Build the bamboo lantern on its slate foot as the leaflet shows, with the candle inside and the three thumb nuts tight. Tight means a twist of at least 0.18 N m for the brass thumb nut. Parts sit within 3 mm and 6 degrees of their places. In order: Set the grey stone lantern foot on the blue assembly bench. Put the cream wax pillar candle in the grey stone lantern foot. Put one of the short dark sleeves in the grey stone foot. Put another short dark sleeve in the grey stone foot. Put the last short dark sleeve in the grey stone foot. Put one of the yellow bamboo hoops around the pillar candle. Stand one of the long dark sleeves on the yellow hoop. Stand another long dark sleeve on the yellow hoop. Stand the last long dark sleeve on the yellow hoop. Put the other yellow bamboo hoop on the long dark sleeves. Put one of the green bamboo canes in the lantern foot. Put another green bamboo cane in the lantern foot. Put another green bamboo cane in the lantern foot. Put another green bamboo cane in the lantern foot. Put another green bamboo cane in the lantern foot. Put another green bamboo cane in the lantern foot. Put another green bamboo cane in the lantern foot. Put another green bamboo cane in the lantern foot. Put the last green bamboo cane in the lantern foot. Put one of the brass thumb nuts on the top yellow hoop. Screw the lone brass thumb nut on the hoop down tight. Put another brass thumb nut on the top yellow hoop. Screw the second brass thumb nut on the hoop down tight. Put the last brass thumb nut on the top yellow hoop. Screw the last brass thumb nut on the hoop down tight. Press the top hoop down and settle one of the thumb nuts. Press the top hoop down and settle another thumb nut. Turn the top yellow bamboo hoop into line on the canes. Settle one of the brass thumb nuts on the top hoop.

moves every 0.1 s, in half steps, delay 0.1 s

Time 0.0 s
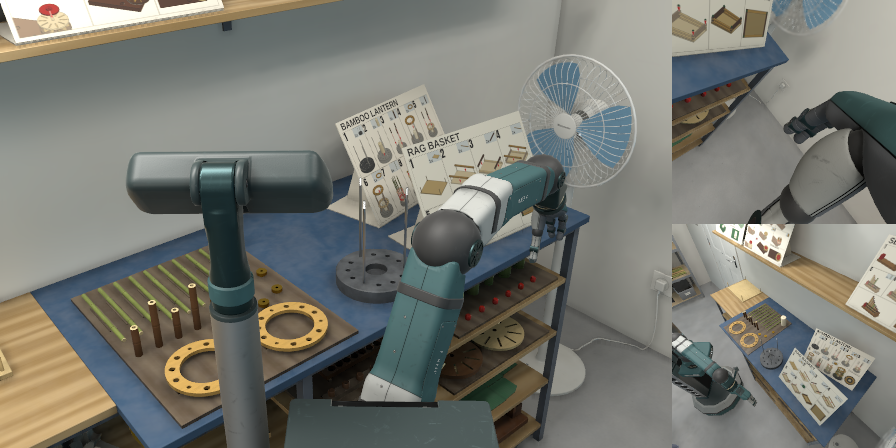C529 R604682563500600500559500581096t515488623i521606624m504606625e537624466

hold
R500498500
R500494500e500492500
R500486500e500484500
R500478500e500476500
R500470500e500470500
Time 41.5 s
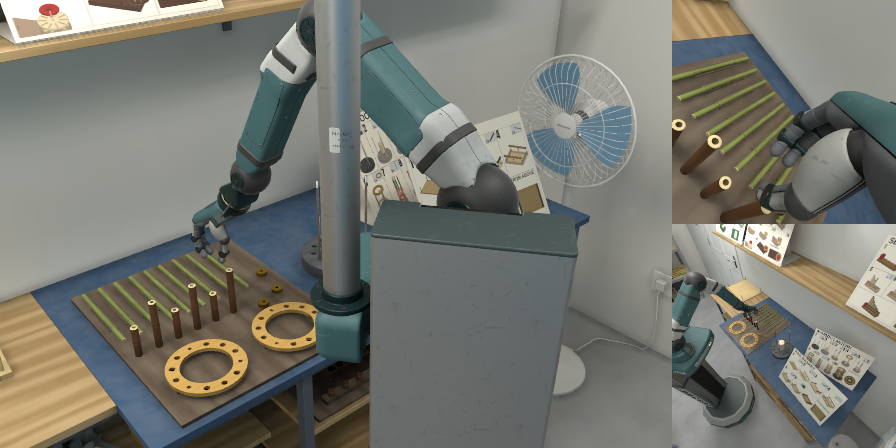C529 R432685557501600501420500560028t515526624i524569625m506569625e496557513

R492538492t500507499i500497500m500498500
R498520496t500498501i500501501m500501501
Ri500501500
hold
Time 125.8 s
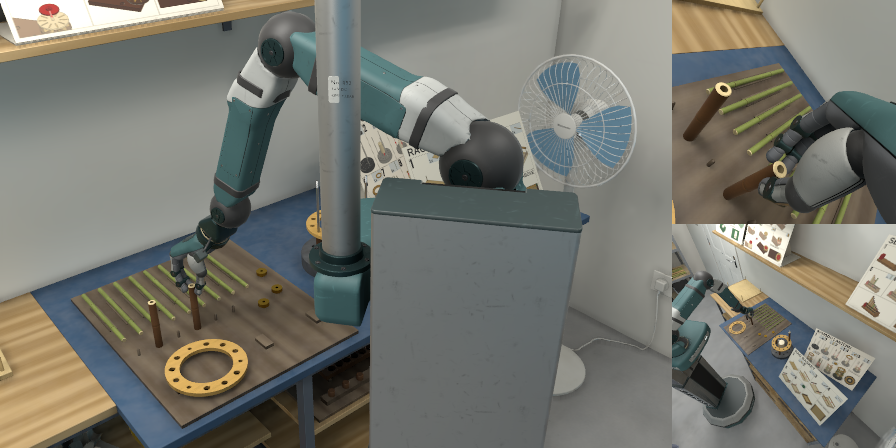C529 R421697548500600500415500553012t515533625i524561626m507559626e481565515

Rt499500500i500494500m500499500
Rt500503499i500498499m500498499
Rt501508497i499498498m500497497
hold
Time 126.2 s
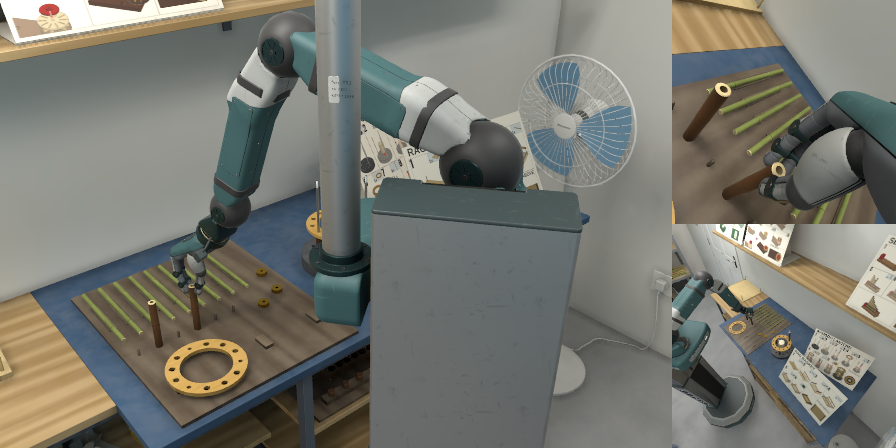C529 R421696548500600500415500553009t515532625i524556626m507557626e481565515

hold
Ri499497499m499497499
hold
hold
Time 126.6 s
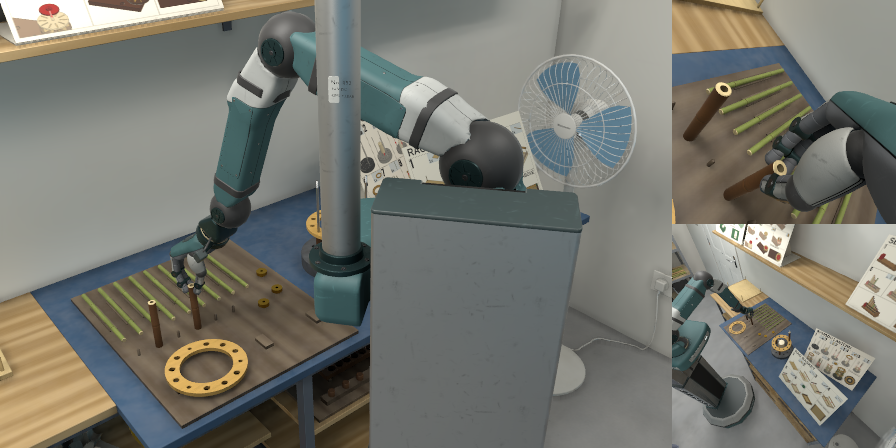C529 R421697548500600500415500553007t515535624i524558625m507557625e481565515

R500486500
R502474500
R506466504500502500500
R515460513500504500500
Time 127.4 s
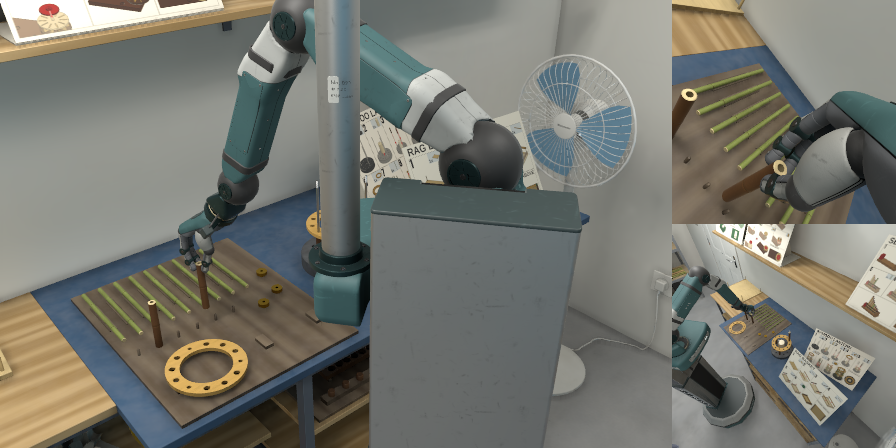C529 R427684554500600500418500558007t515535624i523558625m506556625e487554516

R569434561500518498500i499495499m500496499
R569434561498518498500t501508498
R567434561500518498500m500496498
R567434561500518500500i499495498
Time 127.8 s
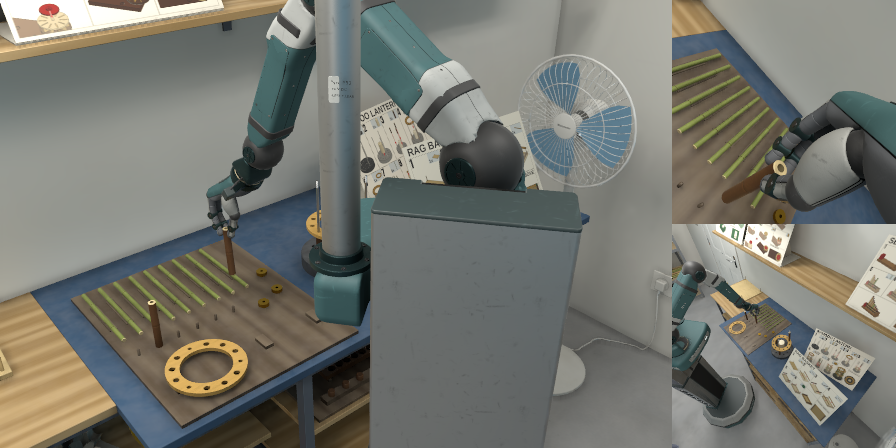C529 R441671566500600500426500568007t515535624i523558626m506556626e499542518

R569434561500518500500
R569434563500518498500
R569434561500518498500
R569432563500518500500
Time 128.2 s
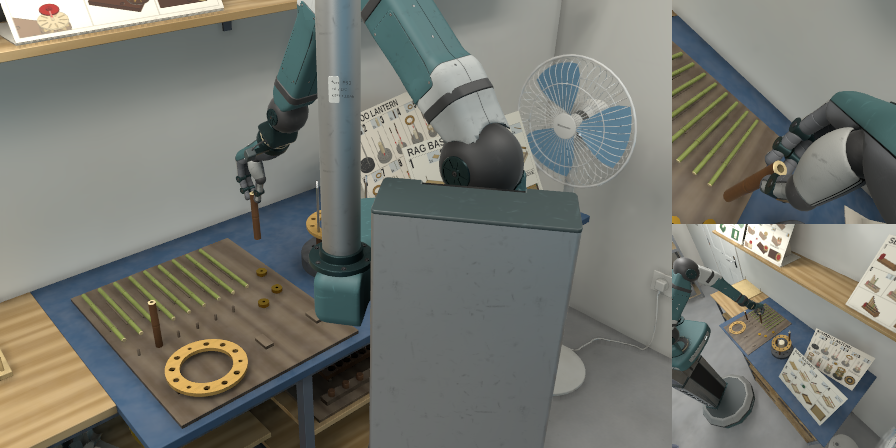C529 R455657578500600500436500577006t515535624i523557625m506556625e510533518

R571434561500518500500
R571434561500518498500t500508498m500497499
R569434561500516498500t500507498i500496499m500498499
R567434561502516500500t500508498
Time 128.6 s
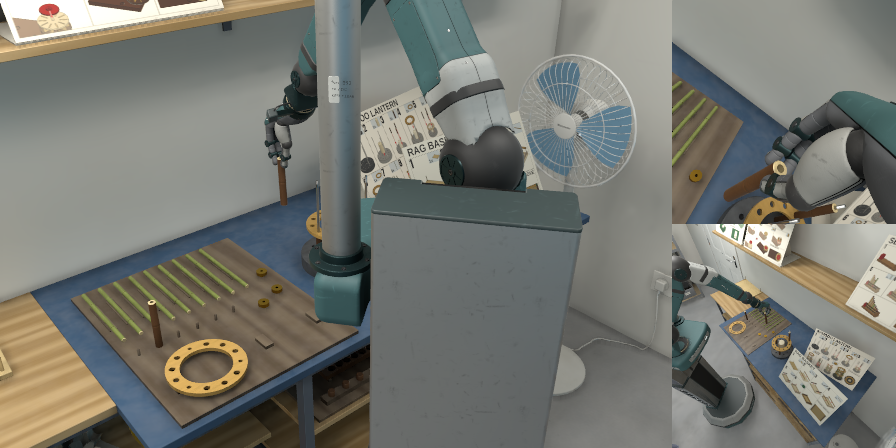C529 R469642591500600499447500585007t515535624i523557625m506556625e521527516

R565438557502516500500t501507498
R558448549500514500500t501506498
R544476536500510498500
R527502525500506498500
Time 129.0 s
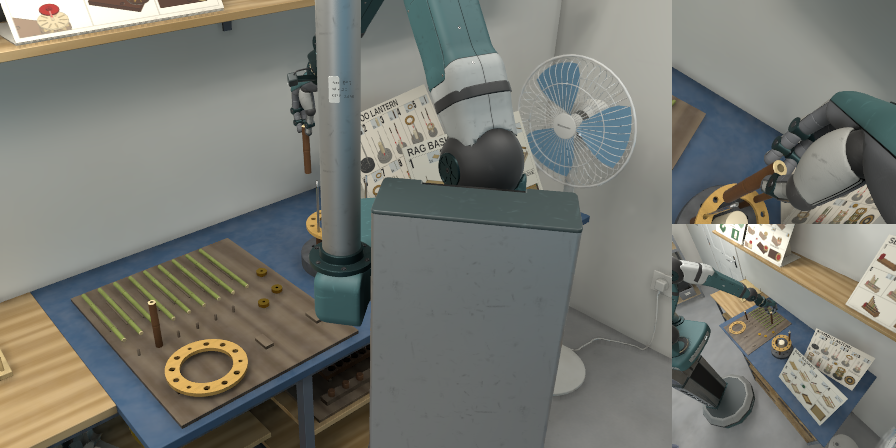C529 R481630602500600500457500590007t515535624i524557625m506556625e528524515

R515510513
hold
hold
hold
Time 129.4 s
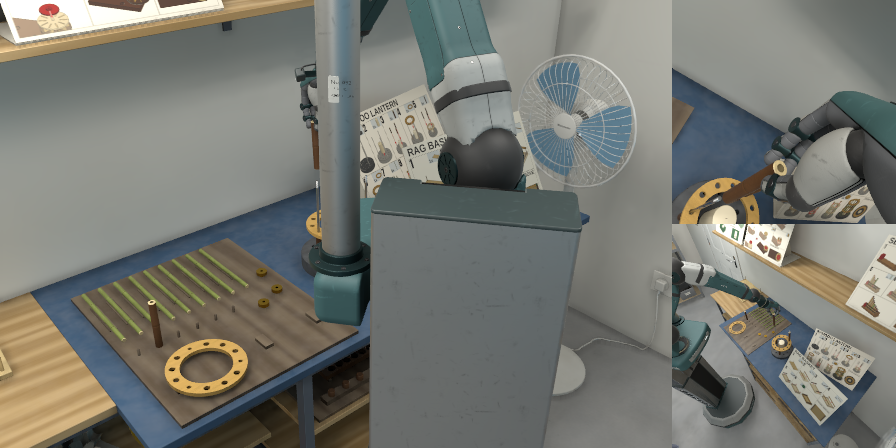C529 R485630606500600500459500591007t515535624i524557625m506556625e529524516

hold
R500506502
R500510502
R498510502
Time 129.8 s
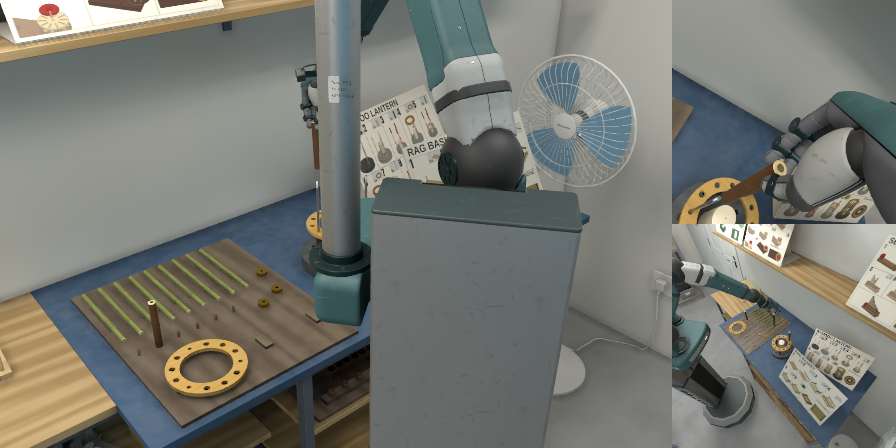C529 R485630606500600500459500591007t515535624i524557625m506556625e529525517

R498510502
R498512502
R500512502
R500510502t502506498m500498499
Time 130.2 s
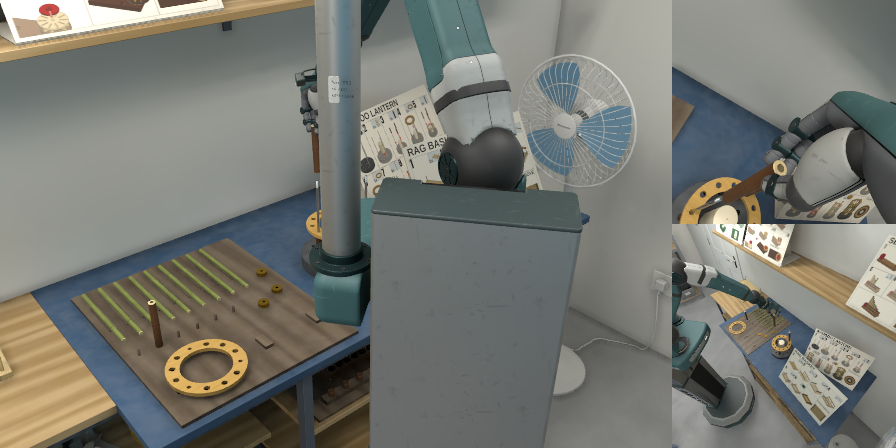C529 R485633606500600500459500591007t515535624i524557625m506556625e528526518

R500510502
R500512500
R500512500
R500510500
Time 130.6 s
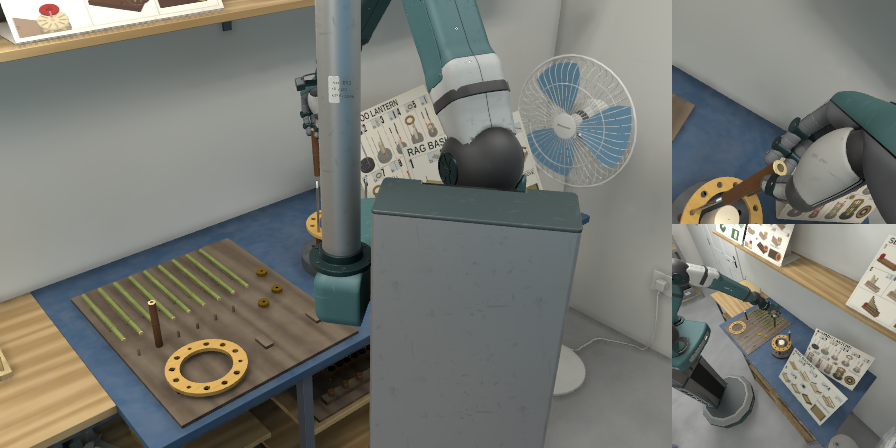C529 R485635607500600500459500591007t515535624i524557625m506556625e527527519

R500510500
R500512500
R500512500
R500510500
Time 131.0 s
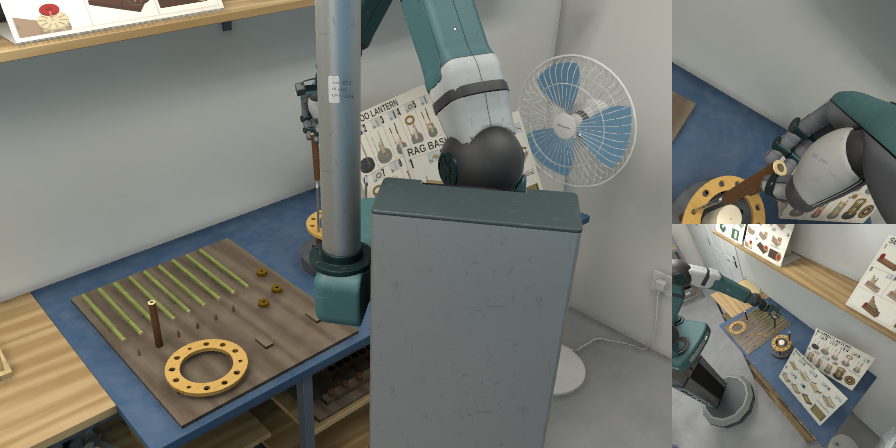C529 R484638607500600500459500591007t515535624i524557625m506556625e527528521

R500510498
R500512498
R500512500
hold
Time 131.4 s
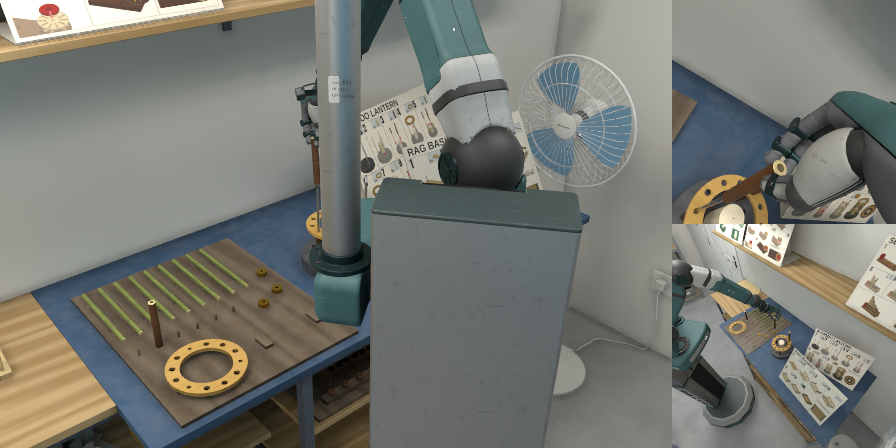C529 R484640606500600500459500591007t515535624i524557625m506556625e526529522

hold
hold
R504514496t502505499
R504530494
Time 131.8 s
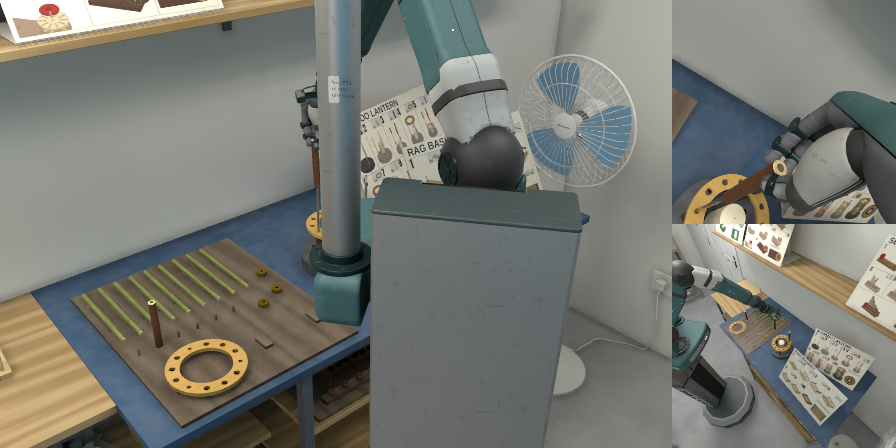C529 R484641607500600500459500591007t515535624i524557625m506556625e526529522

R504542496
R502550498t501505499i499497499m500498500
R502554498
R502558500
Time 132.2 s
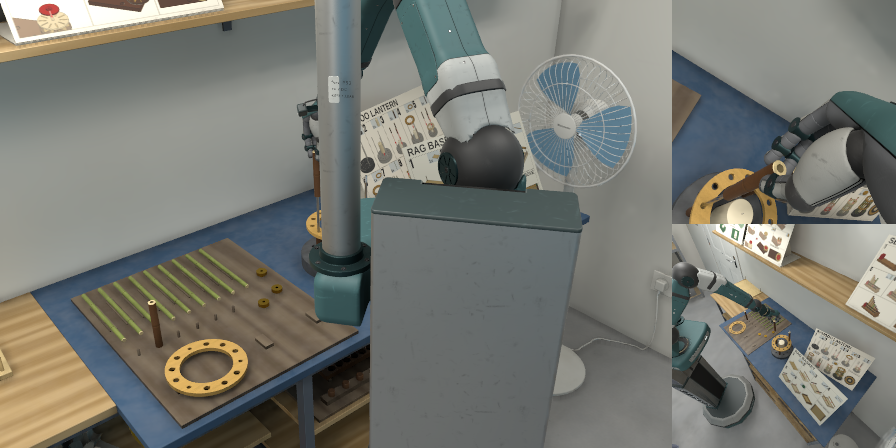C529 R485649606500600500459500591007t516534624i524557625m506556625e525532526

R502560500
R500560500t501504499m500499499
R500558498
R500552498
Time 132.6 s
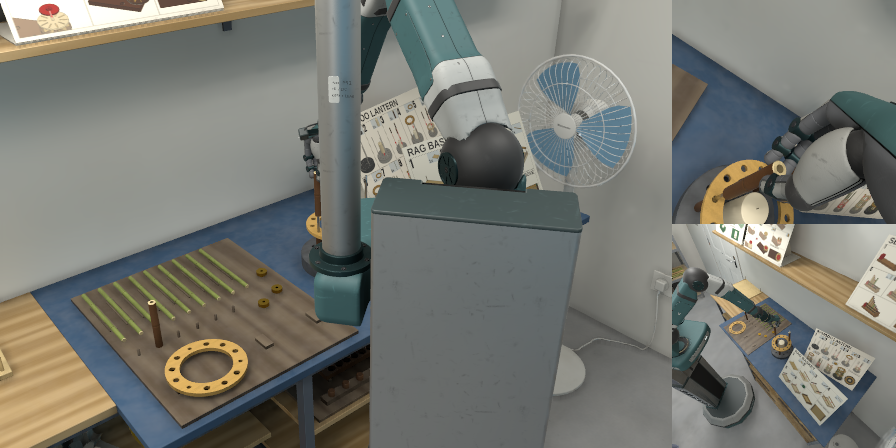C529 R485662606500600500459500591007t516534624i524557625m506556626e522539532

R500540500
R500526500
R502512500
hold
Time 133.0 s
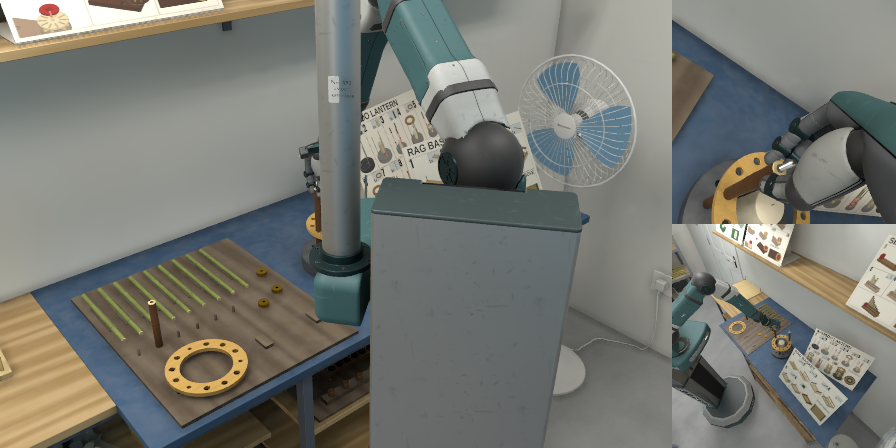C529 R485671606500600500459500591007t516534624i524557625m506556625e520545536

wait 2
Rt500503499i499498499
Rt500501500i500499500m500499500
Rt500499500i500501500m500501500
Rt500497500i500503500m500504500
Rt500495500i500505500m500506500
Rt500491500i500510500m500511500
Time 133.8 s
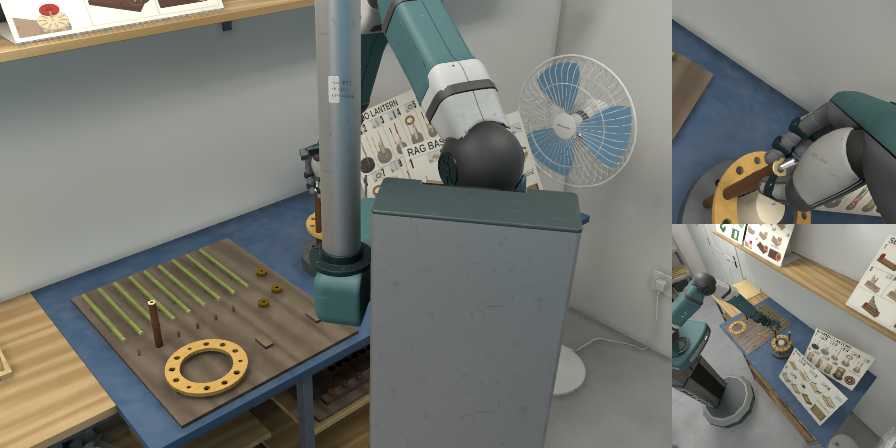C529 R485671606500600500459500591010t516533624i524559626m506557625e520545536

Rt500495500i500507500m500508500
hold
hold
hold
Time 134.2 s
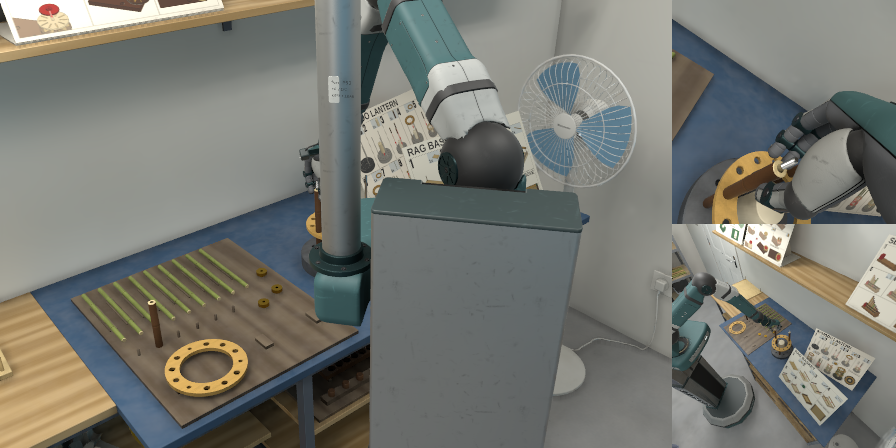C529 R485671606500600500459500591026t516526624i524567625m506567625e520545536

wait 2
R500482500
R500462500
R500444498
R496438496
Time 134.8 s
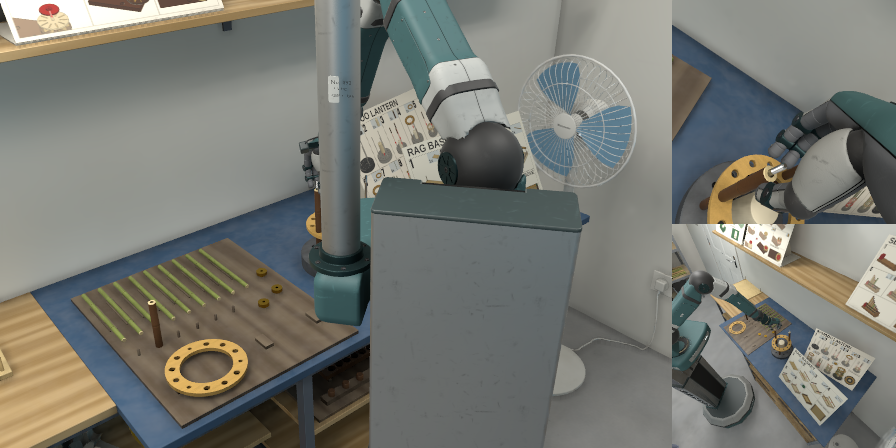C529 R485666606500600500459500591026t516526624i524567626m506567625e521542534

R479444483500496500500
R458460464500490500500
R437486445500484500500
R425510433500480500500
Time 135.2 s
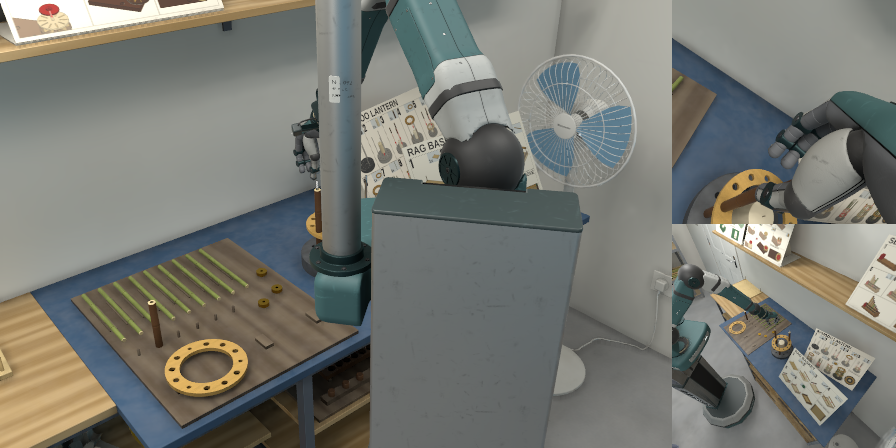C529 R479655601500600500455500589026t516526624i524567626m506567625e521535527

R419522430500480500500
R417524428498480500500
R416524426498478500500
R416522426500478500500
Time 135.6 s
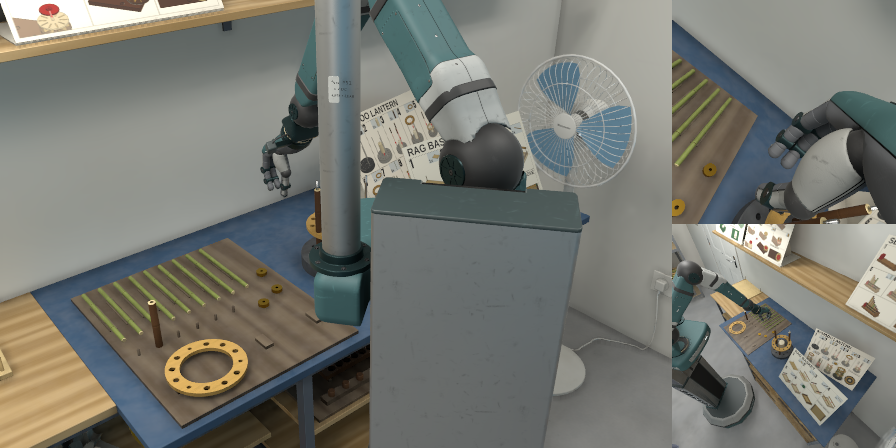C529 R463660586500600500442500581026t516526624i524567626m506567625e514535523

R414522426500478502500
R414522426500478502500t499499500
R416524426500478500500
R416522426500478500500
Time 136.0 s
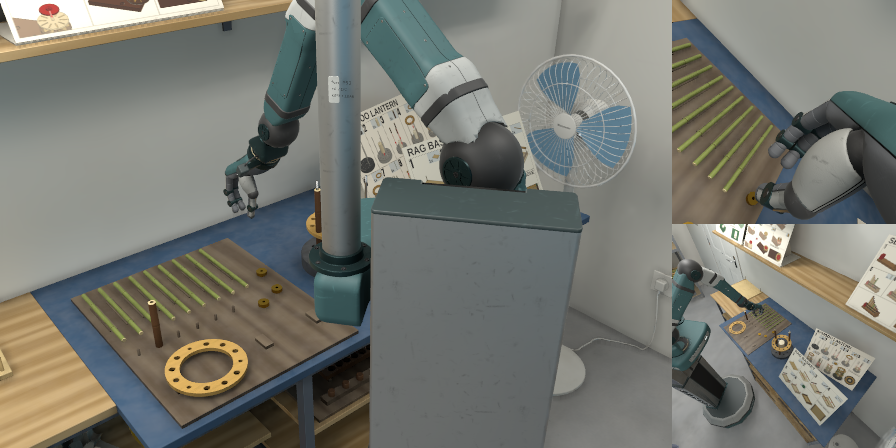C529 R446665571500600500429500571026t515526624i524567625m506567625e504538519

R416524424500480500500
R414522424500480502500
R416522424500480500500
R416522426500480500500i500501500m500501500
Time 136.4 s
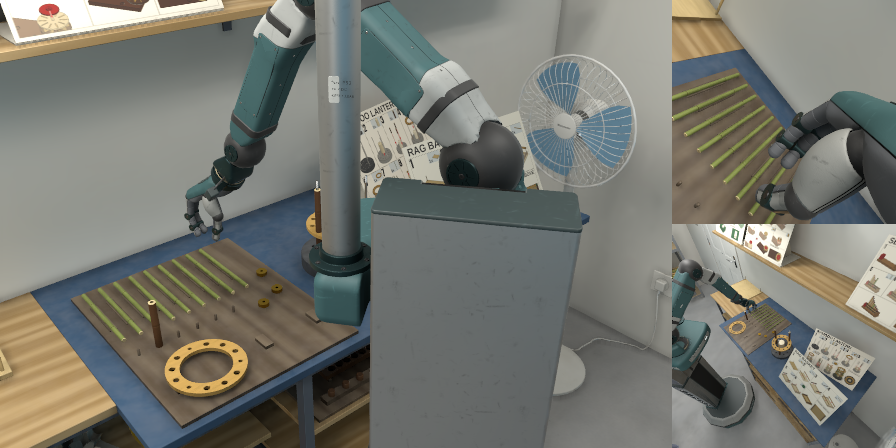C529 R428670556500600500419500559027t515526624i524567626m506567625e494543514

R418522426500480500500
R420524426500482502500
R425524431500484502500
R437526441500486500500
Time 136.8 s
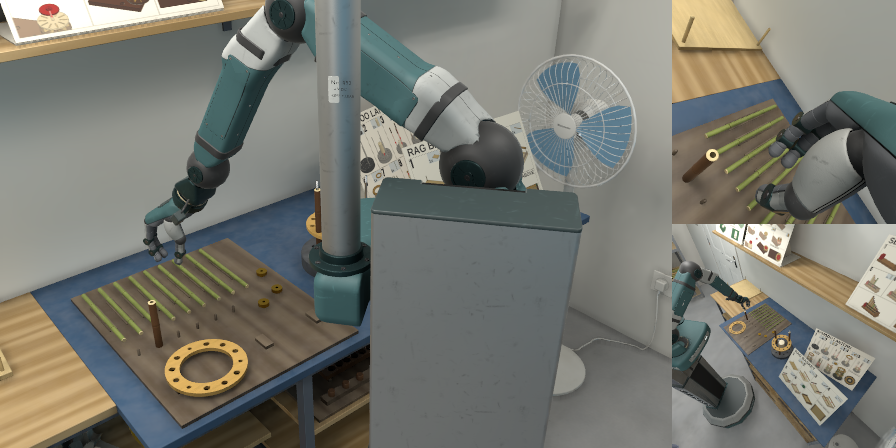C529 R412675540500600500411500546028t515525624i524568626m506568625e485549508

R460532460500490500500
R481534479
R494522492
hold
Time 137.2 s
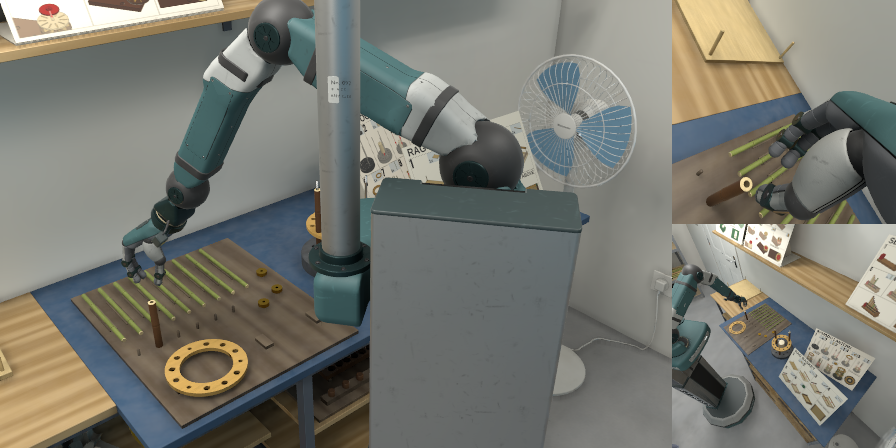C529 R404681534500600500409500541028t515525624i524568626m506568625e479556504

R500500498
hold
R500504500
R500520500
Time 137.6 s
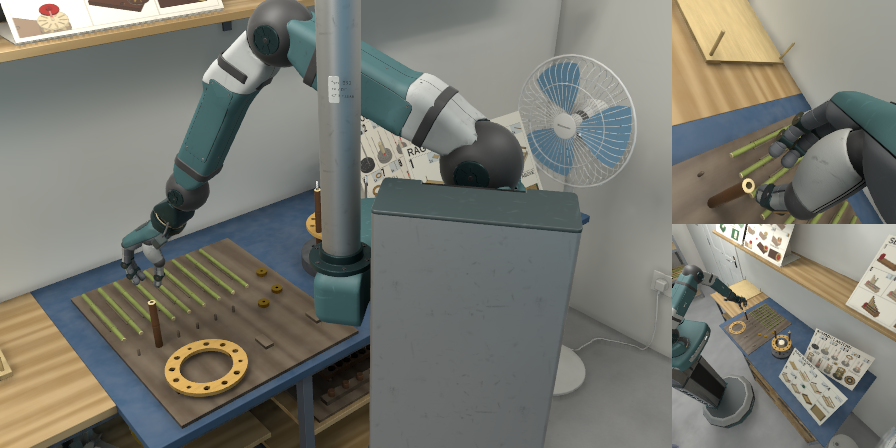C529 R404682533500600500409500541028t515525624i524568626m506568625e478557504

R500538500
R500552502
R500558502
R502548500
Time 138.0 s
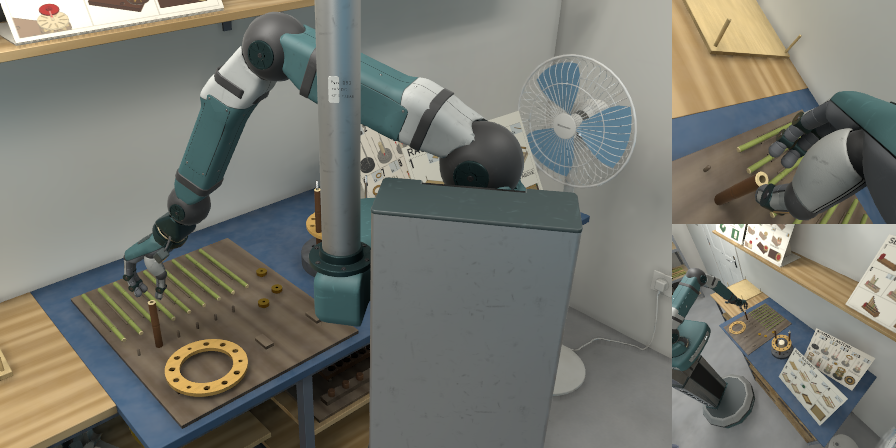C529 R404691534500600500409501541028t515525624i524568626m506568625e476563505

R502532500
R500516500
R500504500
hold
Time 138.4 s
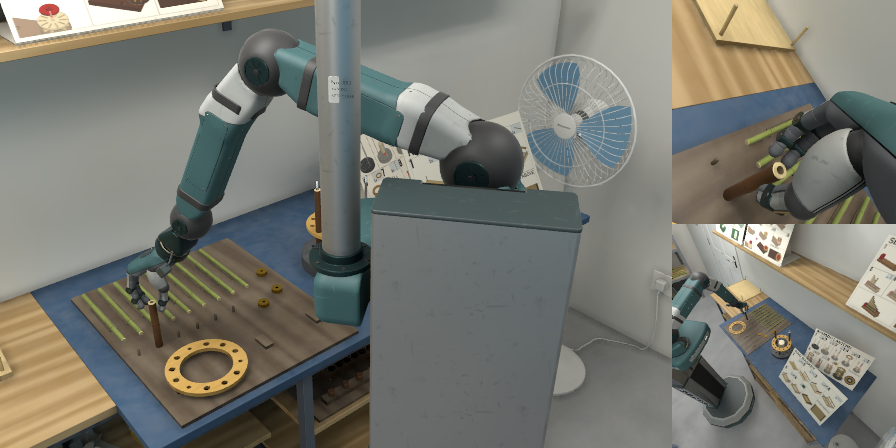C529 R404696534500600500409500541028t515525624i524568626m506568625e474569506

Rt500505500i500494500m500495500
hold
Rt500505500i500494500m500495500
Rt500504500i500494500m500495500
Rt500504500i500494500m500495500
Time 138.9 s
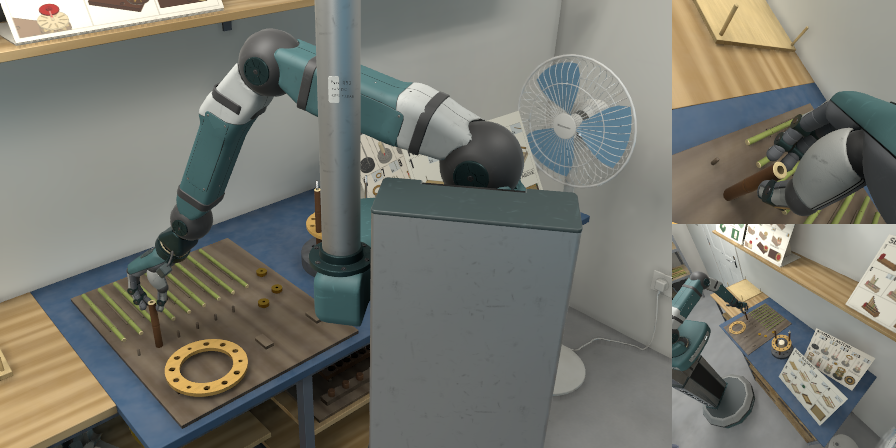C529 R404696534500600500409500541018t515530624i524563626m506564625e474569506

Rt500504500i500494500m500495500
Rt500505500i500494500m500495500
Rt500500499i500493500m500495500
Rt500503499i499498499m500499499
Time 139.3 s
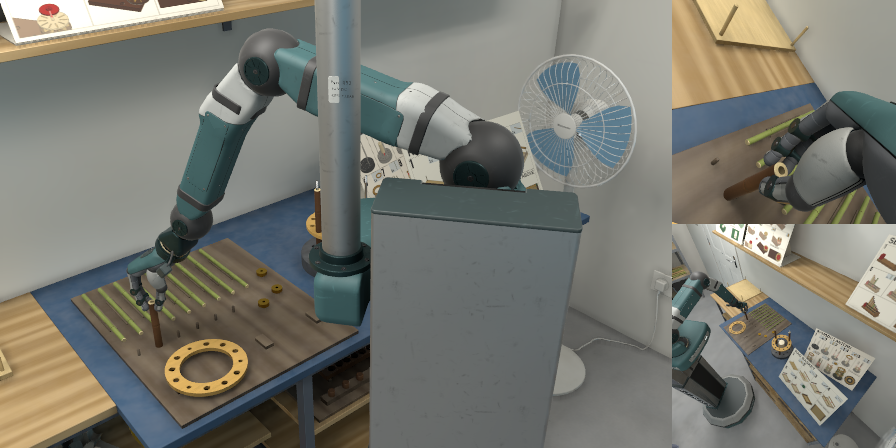C529 R404696534500600500409500541009t515533625i524556626m506559626e474569506

Rt501508498i499498498m500498498
Rt501512497i499498498m500497498
Rt501509498i499498499m500497499
Ri499497499m500496498
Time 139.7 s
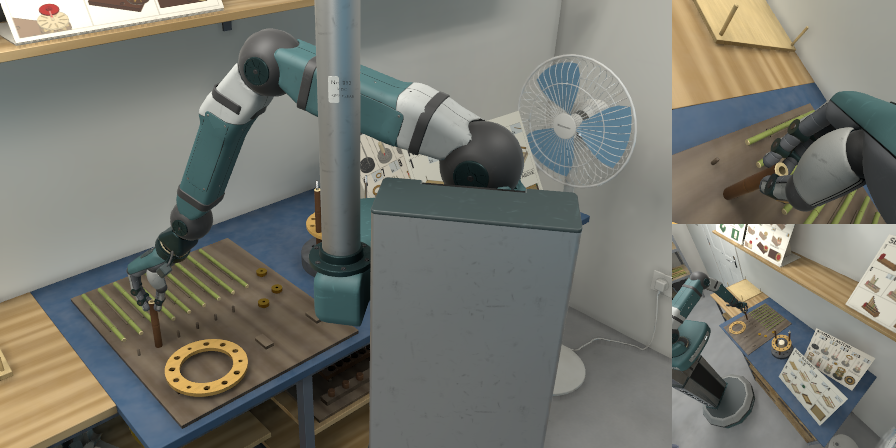C529 R404696534500600500409500541007t515535624i524555626m506558625e474569506

hold
Ri499496498
hold
hold
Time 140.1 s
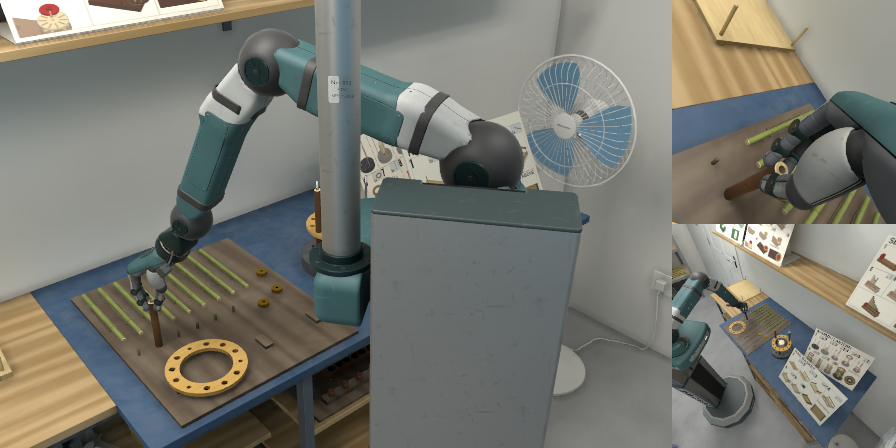C529 R404696534500600500409500541007t516535624i524556626m506558625e474569506

R500486500
R502472500t500508497
R510464506500502500500
R523464515500504500500
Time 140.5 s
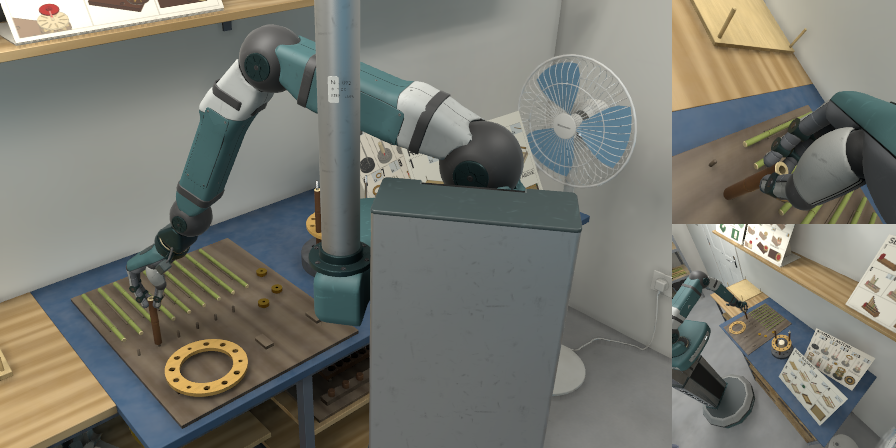C529 R404694534500600500409500541007t516535624i524555625m506558625e475566506

R542462532500508500500
R562458545500512500500
R577454554500516500500
R583452558500518500500
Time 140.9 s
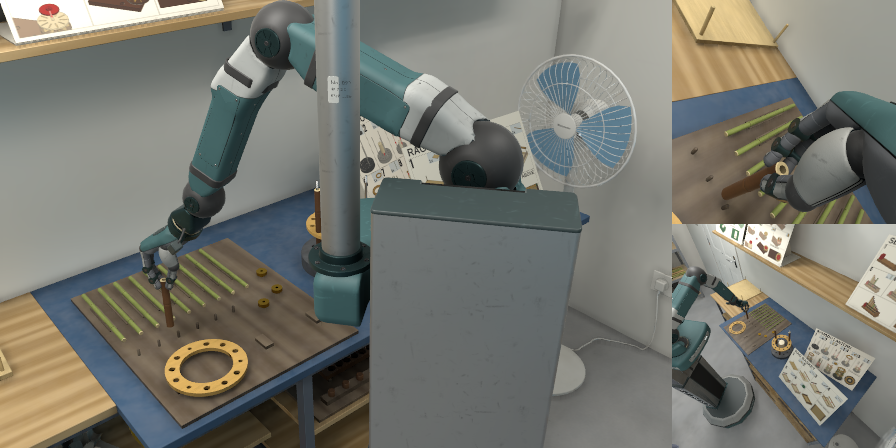C529 R412686540500600500411500546006t516535624i524556625m506558625e480557509

R585452560500518498500
R585450562500520498500
R587450564500520498500
R587450564500520498500
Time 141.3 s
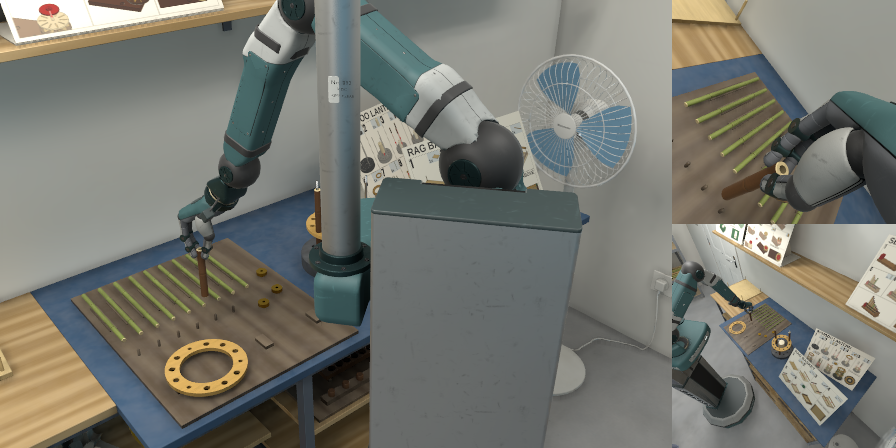C529 R430675552500600500419500558006t516535624i524556625m506558625e491546513

R587450564500520500500
R587450564500522500500
R587450564500522498500
R587452564500522498500
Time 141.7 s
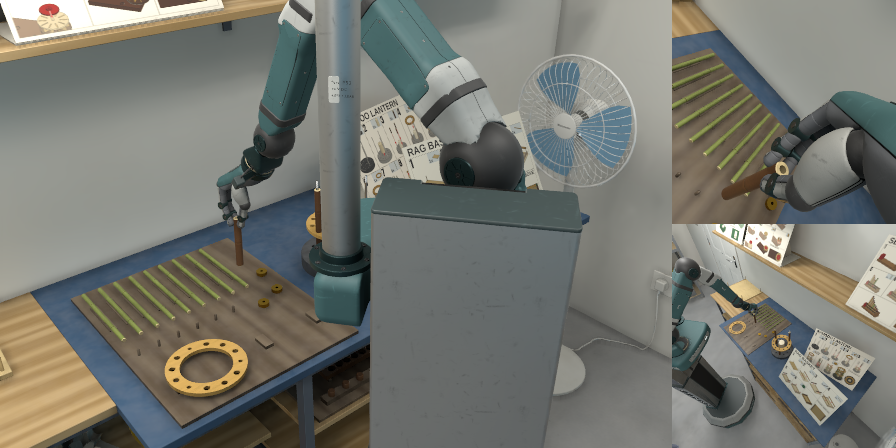C529 R447665565499600500428499570006t516535624i524556625m506558625e504536516

R589450564500522498500
R589450564500522498500
R589450564500522500500
R587452564500522500500
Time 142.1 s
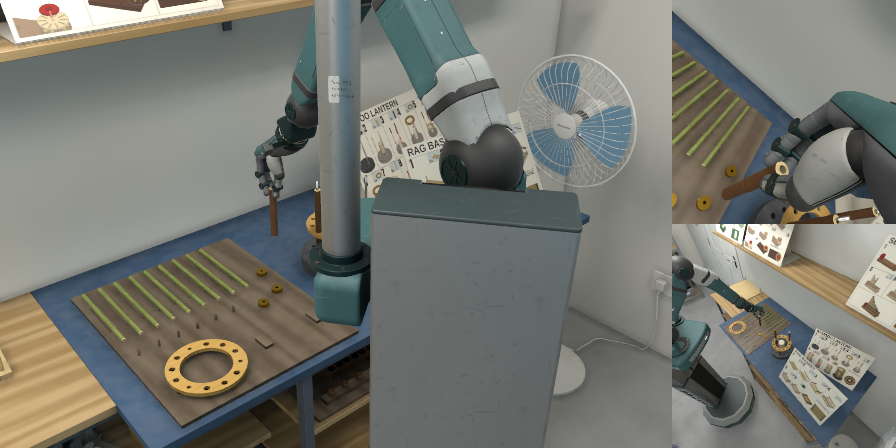C529 R465654578500600500441500580006t516535624i524556625m506558625e516529516

R589450564500522498500
R589450564500522498500
R589450564500522500500
R589452562500520500500
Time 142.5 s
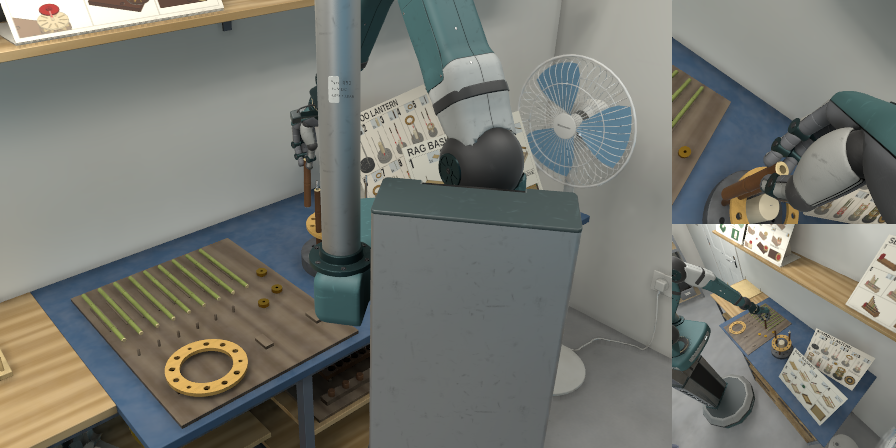C529 R483643591500600500455500589006t516535624i524556625m506558625e526524515

R589450562502520498500t499507498m500495498
R589450560500520498500
R583454558500518500500
R574462551500516500500
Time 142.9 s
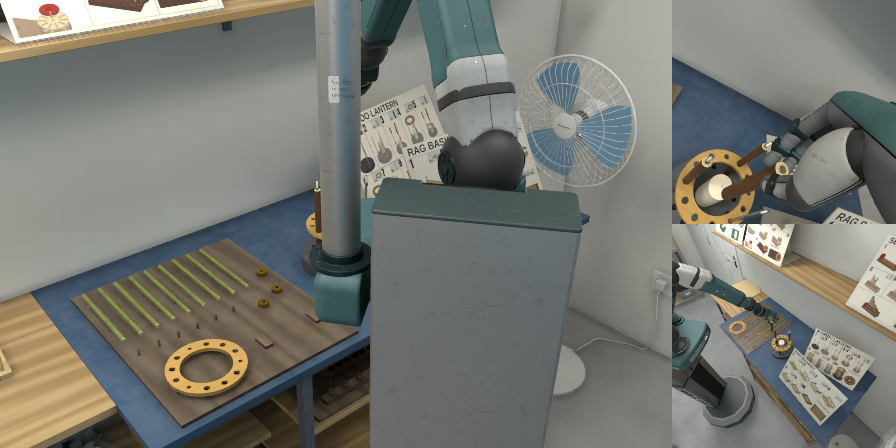C529 R500633603500600500469500595006t515535624i524555625m507558625e534522515

R556486537500512500500
R535508522500508500500
R519512511
hold
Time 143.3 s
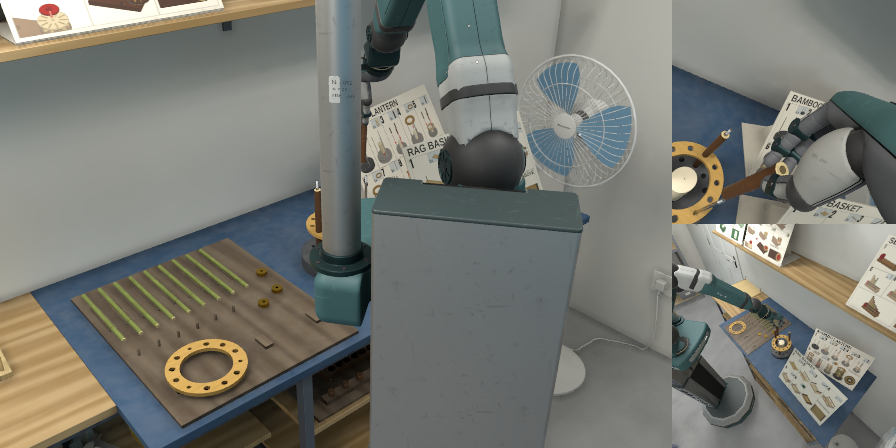C529 R512629611500600499478501598007t515535624i524555625m507558625e538523517

hold
hold
hold
R500506502
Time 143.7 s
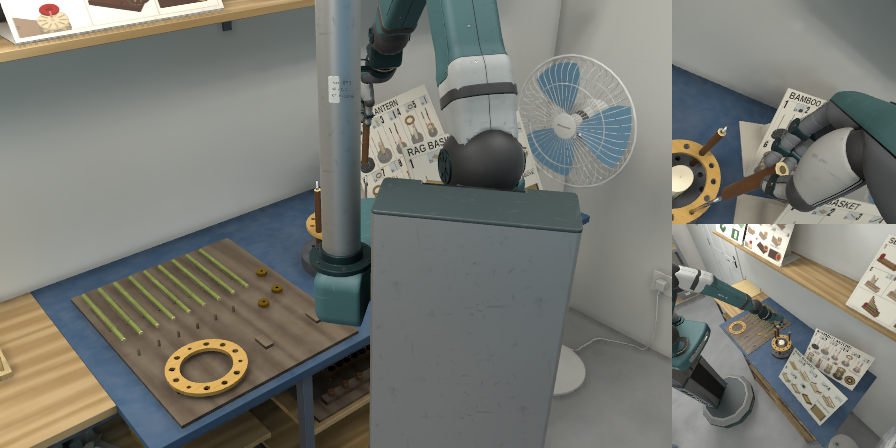C529 R513630612500600500478500598007t515535624i524555625m507558625e538523517

R502510502
R504512502
R504510500
R502510500
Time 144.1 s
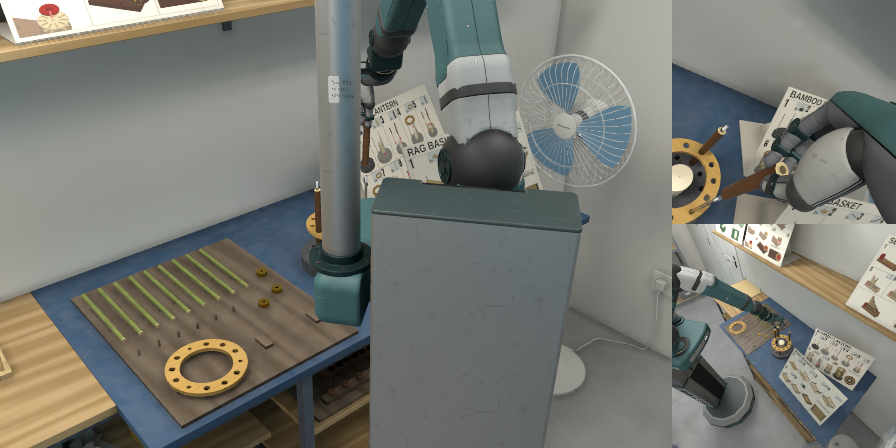C529 R513632612500600500478500598007t515535624i524555625m507558625e538524518

R502510502
R502512502500500500500
R502512502
R502512500
